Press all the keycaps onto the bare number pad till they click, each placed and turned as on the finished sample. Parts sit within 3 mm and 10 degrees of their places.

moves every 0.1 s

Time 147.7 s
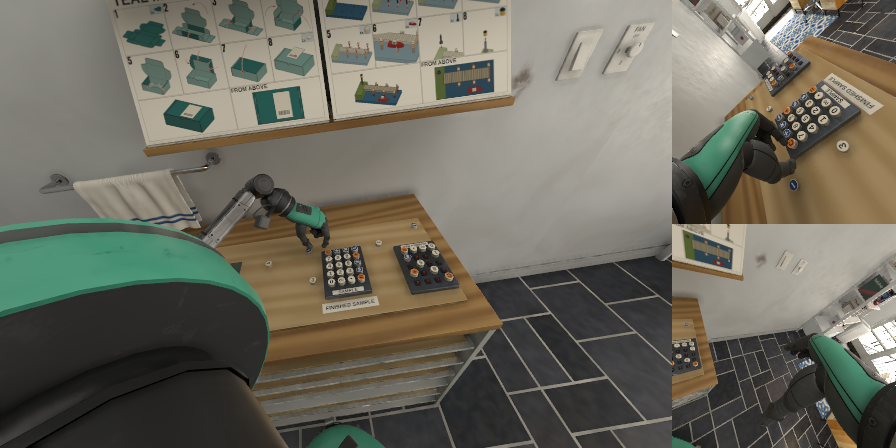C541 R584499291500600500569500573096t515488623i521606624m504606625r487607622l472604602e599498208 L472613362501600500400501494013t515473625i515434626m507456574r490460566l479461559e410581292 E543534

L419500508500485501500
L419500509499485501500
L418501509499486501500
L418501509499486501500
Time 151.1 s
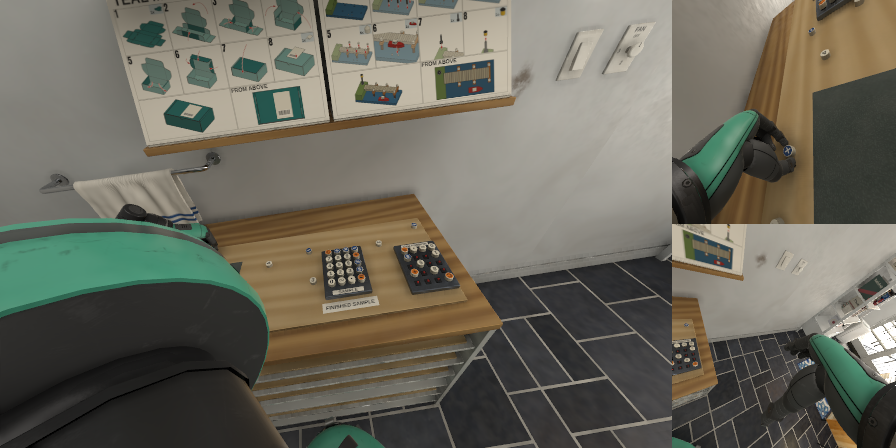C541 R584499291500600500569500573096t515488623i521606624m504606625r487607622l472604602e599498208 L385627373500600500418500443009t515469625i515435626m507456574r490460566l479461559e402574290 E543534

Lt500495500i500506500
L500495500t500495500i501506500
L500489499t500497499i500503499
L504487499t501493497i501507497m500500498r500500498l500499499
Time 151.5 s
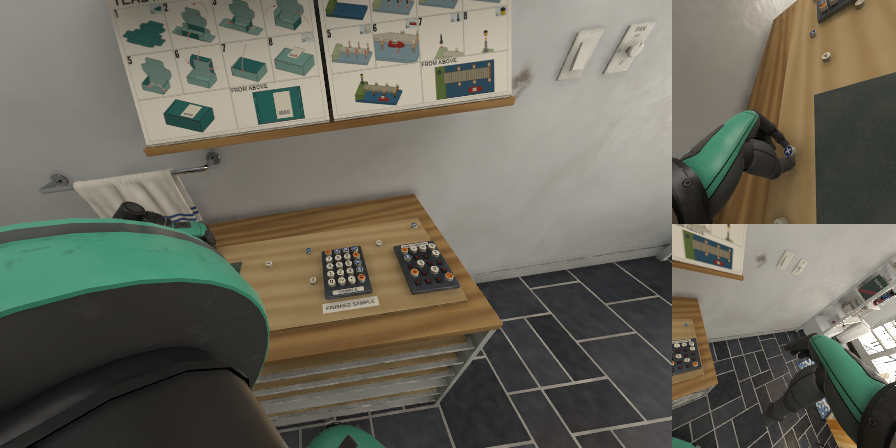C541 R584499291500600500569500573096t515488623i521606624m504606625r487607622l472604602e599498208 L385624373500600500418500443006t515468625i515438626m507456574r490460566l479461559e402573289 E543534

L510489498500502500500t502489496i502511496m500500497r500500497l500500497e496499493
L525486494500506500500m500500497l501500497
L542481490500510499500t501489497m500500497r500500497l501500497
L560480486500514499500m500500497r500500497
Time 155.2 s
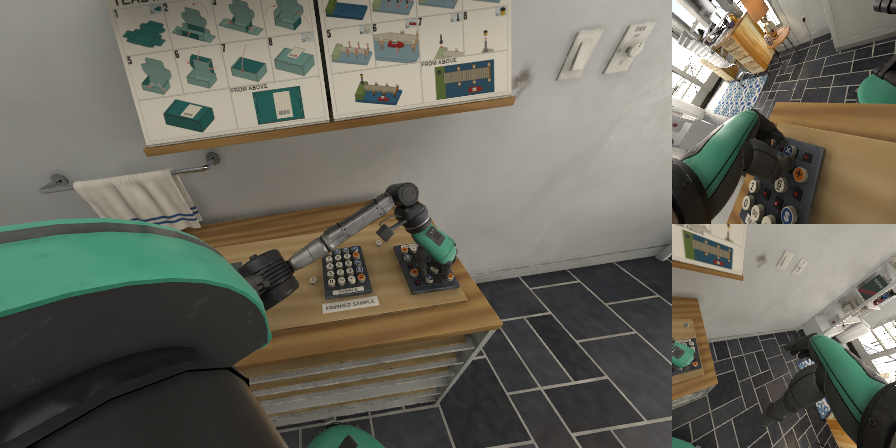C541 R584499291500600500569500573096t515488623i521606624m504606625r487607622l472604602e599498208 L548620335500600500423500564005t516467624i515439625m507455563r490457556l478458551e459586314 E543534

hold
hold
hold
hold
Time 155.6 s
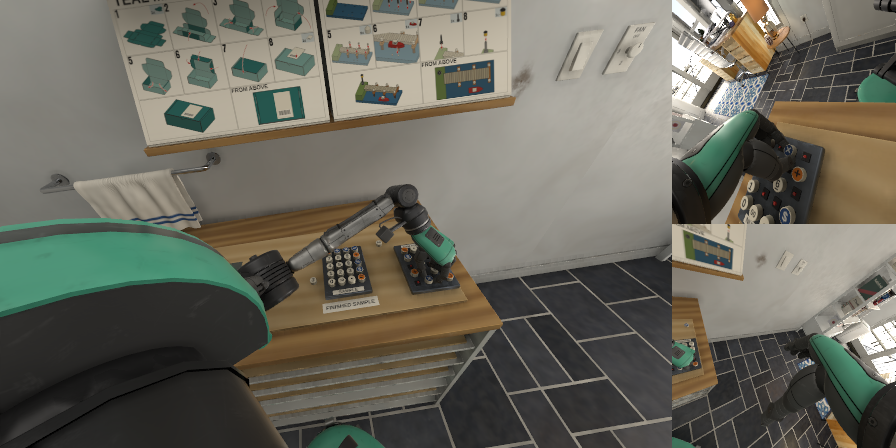C541 R584499291500600500569500573096t515488623i521606624m504606625r487607622l472604602e599498208 L548621335500600500423500564005t516467624i515439625m507455563r490457556l478458551e459587315 E543534

hold
L500500500t500495499i501505499
Lt499500500i500500501
L500499500t500501500i500499500
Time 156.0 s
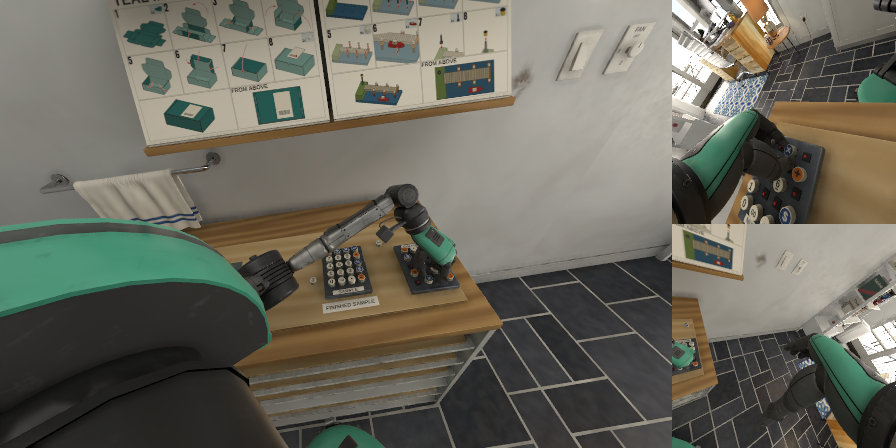C541 R584499291500600500569500573096t515488623i521606624m504606625r487607622l472604602e599498208 L548621335500600500423500564006t516467624i516438626m507455563r490457556l478458551e459587315 E543534

L500498500t500501500i500499500
L500494500t500502500i500498499
L500490500t500503500i499497500
L498488502502499502500
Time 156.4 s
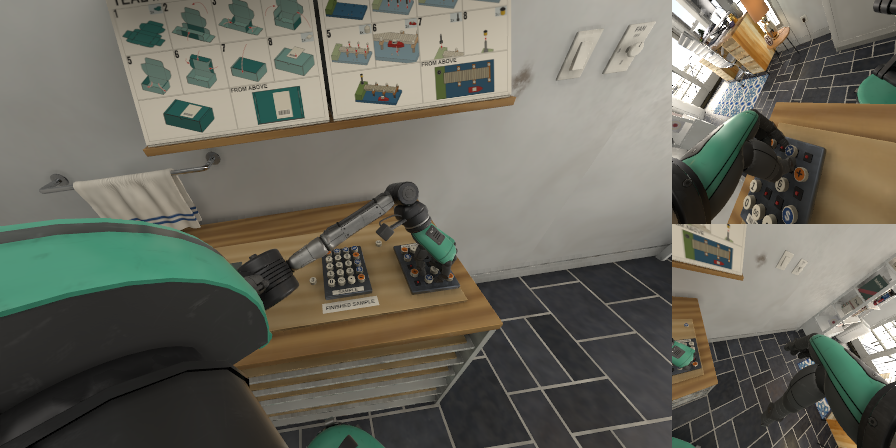C541 R584499291500600500569500573096t515488623i521606624m504606625r487607622l472604602e599498208 L548619335500600500423500564010t516470624i515436625m507455563r490457556l478458551e459586315 E543534

L495490505504499505500t500502500i500499500m500502503r500501502l500501503
L493494506505500506500m500501504r500502506
L493499506504500505500t499501500m499501508r500501505l501502506
L496504504i500499500l501501503
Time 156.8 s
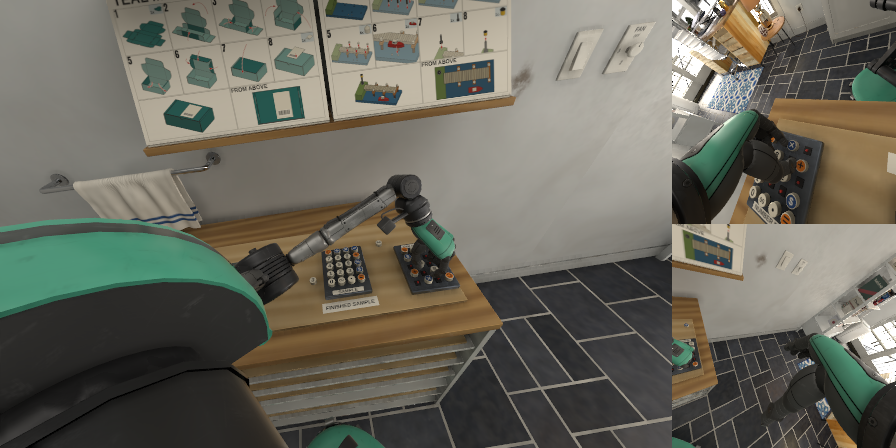C541 R584499291500600500569500573096t515488623i521606624m504606625r487607622l472604602e599498208 L545616337493600506423491563011t516472624i515434625m507456567r490459561l478459554e459584317 E543534

L498510502r500500502l500500502
L500515500m500500502r500500502l500500502
L499519500m500500502r500500502
L498519501m500500502r500500502
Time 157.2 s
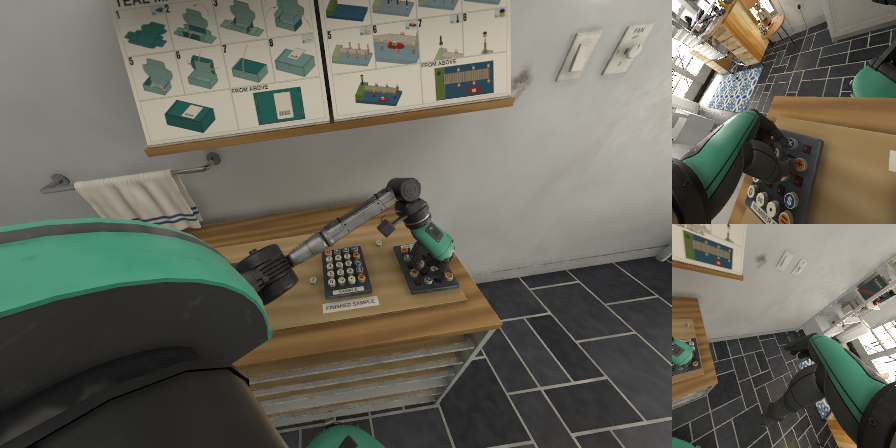C541 R584499291500600500569500573096t515488623i521606624m504606625r487607622l472604602e599498209 L546619338495600506423492563010t515472624i516438624m506457572r490459563l478460557e460585317 E543534

Lm500500502l501500501
Li499494503r500501501
Li498492503r500501501
Li498491504l500501501
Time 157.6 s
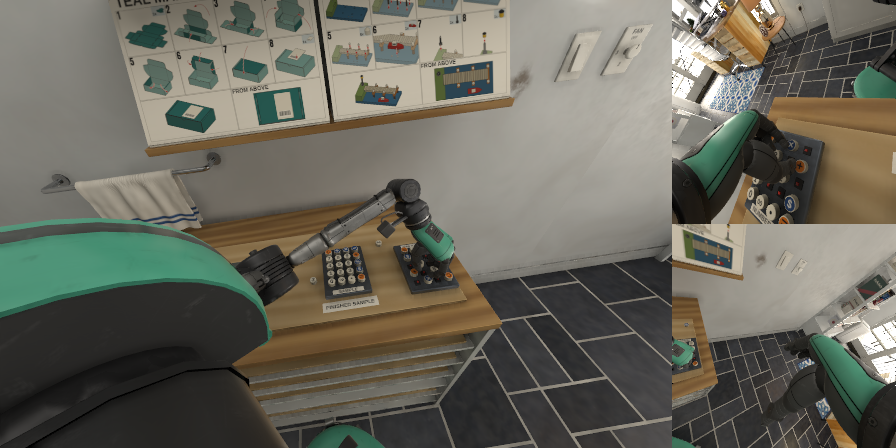C541 R584499291500600500569500573096t515488623i521606624m504606625r487607622l472604602e599498209 L546619338495600506423493563009t515472624i516439623m506457574r490460565l479460558e460585317 E543534

L495511503i498489504r500500501
L496502503i498488504
L495497503i498488503
L494497502i499490502
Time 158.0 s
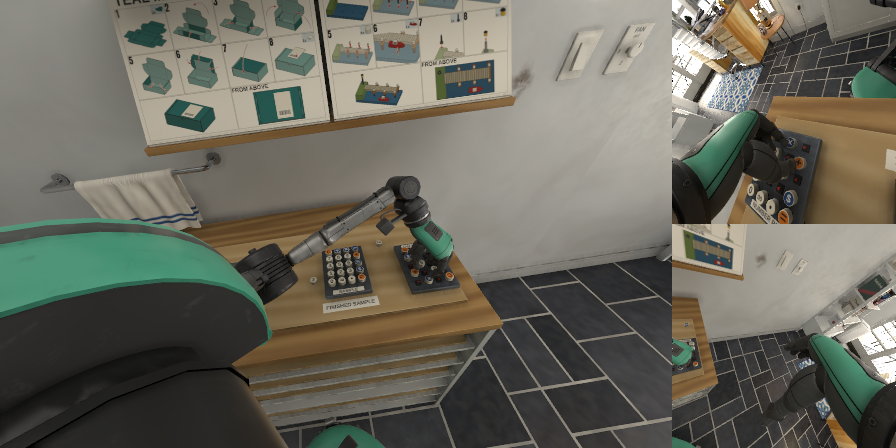C541 R584499291500600500569500573096t515488623i521606624m504606625r487607622l472604602e599498208 L545617338494600506423491563012t515472624i515433627m506457574r490460566l478461559e459584317 E543534

L484495503499500500500i499492500
L468493506498499498500i500497500
L451490511497498496500i500503499
L437491514496498495500i501507499
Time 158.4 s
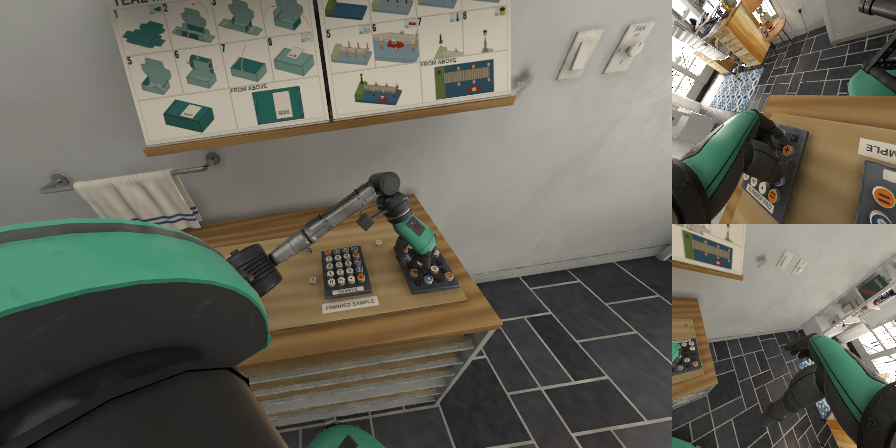C541 R584499291500600500569500573096t515488623i521606624m504606625r487607622l472604602e598498208 L533615341496600503422495562016t515472624i514427627m506457574r490460566l478461559e448584317 E543534

L430493516497498496500
L427497517498498498500i500504499e445488487
L428499517499498500500i500502499e450487484
L428500516499498500500
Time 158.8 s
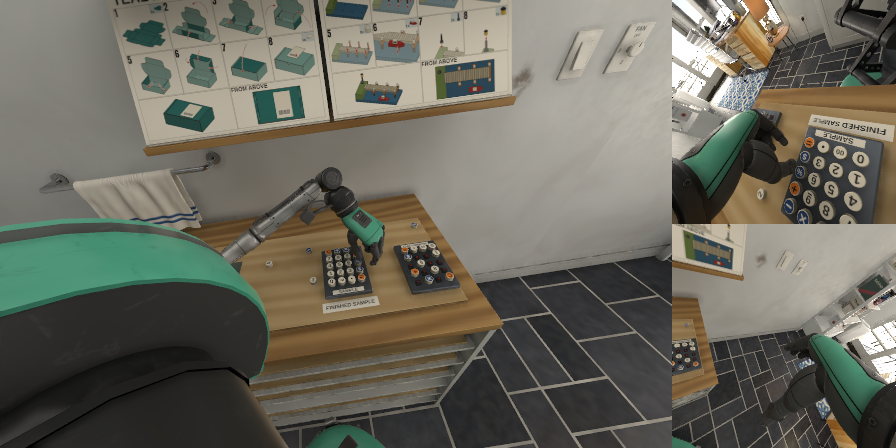C541 R584499291500600500569500573096t515488623i521606624m504606625r487607622l472604602e599498208 L505613347501600501420500560013t515473624i515433626m506457574r490460566l478461559e426579311 E543534

L427500517499498501500
L427500517499498501500
L427500518500498501500
L427501517500498501500
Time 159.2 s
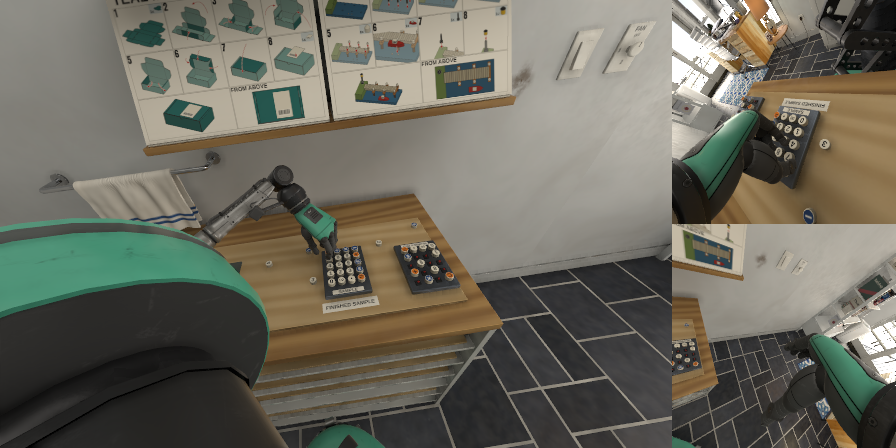C541 R584499291500600500569500573096t515488623i521606624m504606625r487607622l472604602e599498208 L476613354501600500418501557012t515472624i515434625m506457574r490460566l478461559e412574304 E543534

L427503517500497501500
L427506517499497501500e483487490
L432507516e485483495
L441507514500498501500
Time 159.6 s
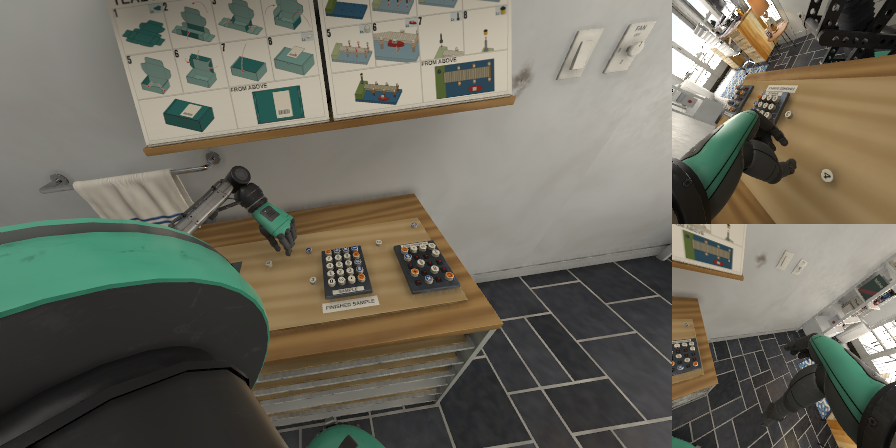C541 R584499291500600500569500573096t515488623i521606624m504606625r487607622l472604602e599498208 L448615361501600500416501554012t515472624i515434625m506457574r490460566l478461559e405569300 E543534

L457506510
L474505506
L488503503
hold
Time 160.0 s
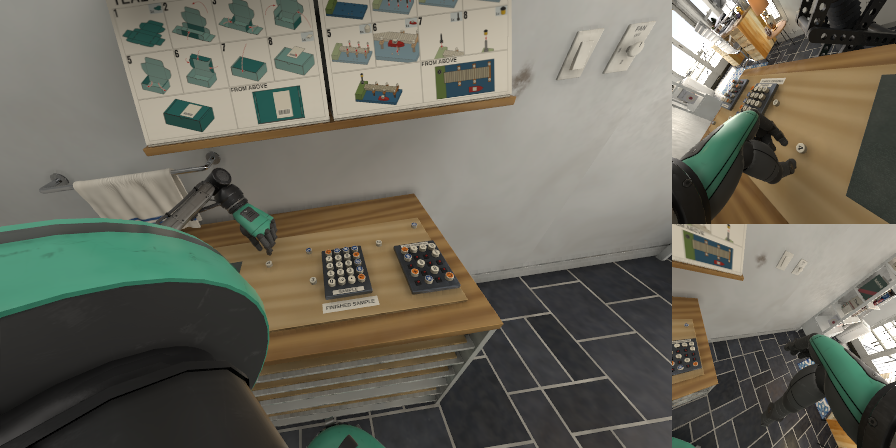C541 R584499291500600500569500573096t515488623i521606624m504606625r487607622l472604602e599498208 L436616364501600500415501553012t515472624i515434625m506457574r490460566l478461559e404568300 E543534

hold
hold
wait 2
L502508494
L505517489
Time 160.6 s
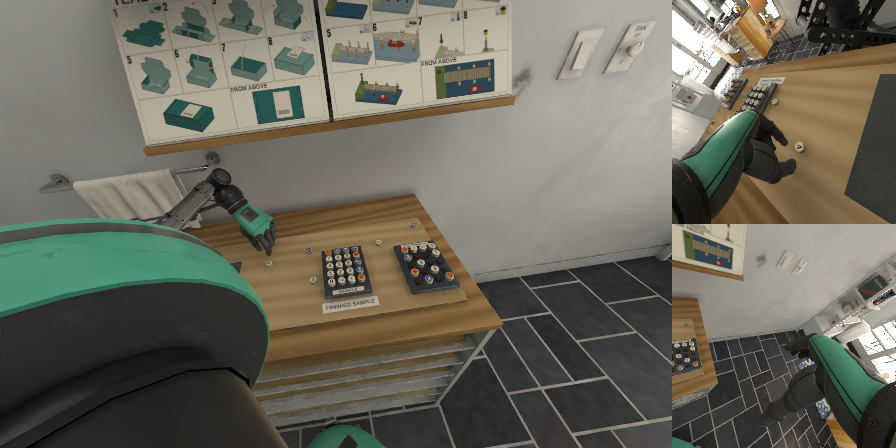C541 R584499291500600500569500573096t515488623i521606624m504606625r487607622l472604602e598498208 L436617363500600500415500553012t515472624i515434625m506457574r490460566l478461559e404568299 E543534

L505522490
L503519495
L501514498
L500509499
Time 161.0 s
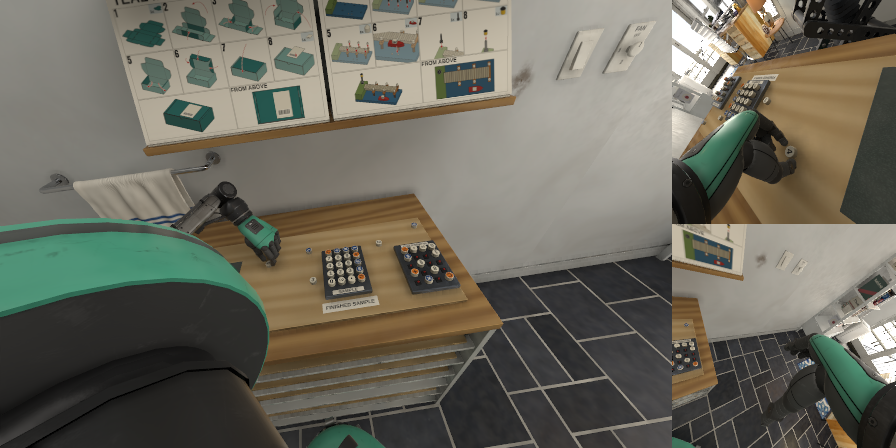C541 R584499291500600500569500573096t515488623i521606624m504606625r487607622l472604602e599498208 L437625361500600500415500553012t515472624i515434625m506457574r490460566l478461559e404571297 E543534

L500504500
hold
hold
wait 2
Lt500495500i500504500
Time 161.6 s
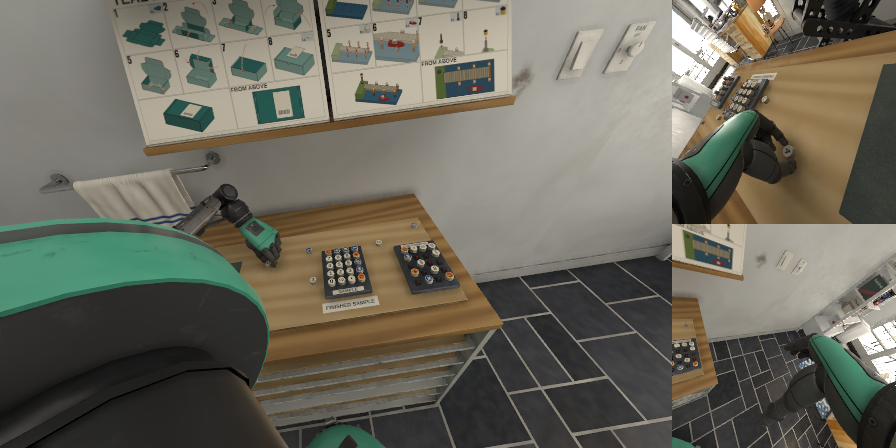C541 R584499291500600500569500573096t515488623i521606624m504606625r487607622l472604602e598498208 L437626361500600500415500553012t515472624i515434625m506457574r490460566l478461559e404571297 E543534

L500500501
Lt500495500i500505500
Lt500495500i500505500
L500495500t500498499i500502499
